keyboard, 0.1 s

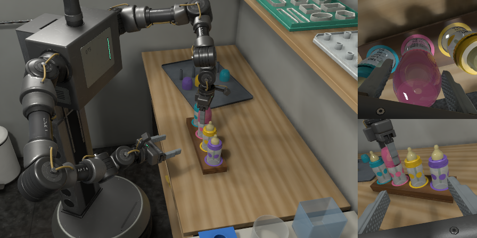R -29 889 1008, 79 20 58, 59 1 -80, 88. L 118 922 1233, 0 100 0, -32 0 -95, 72. Base. Camera 1855, 0 61 80, 100 -1 0

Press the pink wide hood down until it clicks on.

L> f11
